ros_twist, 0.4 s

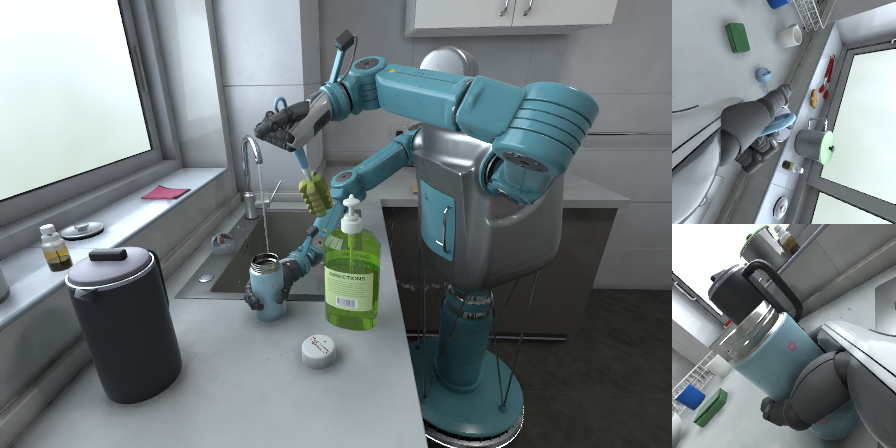R 643 234 284, 11 99 -9, 99 -12 -5, 27, tips 16 23 122, 21 68 123, 4 62 124. L 647 260 640, 97 -22 12, -23 -60 77, 0, tips 65 -96 79, 23 -45 60, 5 -44 56. Base. Camera 624 828 695, -19 -90 -39, -98 22 -1

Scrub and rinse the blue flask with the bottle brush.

right_twist: {linear: {x: 0.000, y: 0.000, z: 0.010}, angular: {x: 0.00, y: 0.00, z: 0.00}}
right_gripper: {position: 0.012}
right_thumb: {thumb_x: -0.002, thumb_y: -0.002, thumb_z: 0.001}
right_index: {index_x: 0.002, index_y: 0.005, index_z: 0.002}
right_middle: {middle_x: 0.000, middle_y: 0.000, middle_z: 0.000}
left_twist: {linear: {x: 0.000, y: 0.000, z: 0.000}, angular: {x: 0.00, y: 0.00, z: 0.00}}
left_gripper: {position: 0.000}
left_thumb: {thumb_x: 0.000, thumb_y: 0.000, thumb_z: 0.000}
left_index: {index_x: 0.000, index_y: 0.000, index_z: 0.000}
left_middle: {middle_x: 0.000, middle_y: 0.000, middle_z: 0.000}
cmd_vel: {linear: {x: 0.000, y: 0.000}, angular: {z: 0.000}}
